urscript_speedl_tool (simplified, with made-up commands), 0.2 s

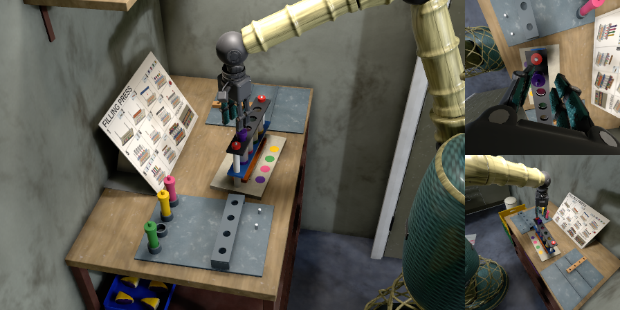R -20 888 1166, 1 100 1, -74 0 67, 41. Camera 1140, -2 66 75, 100 3 0

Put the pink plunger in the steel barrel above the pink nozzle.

speedl(in_tool([0.170, 0.073, 0.066, 0.00, 0.02, 0.04]), a=5)
rq_move(163)
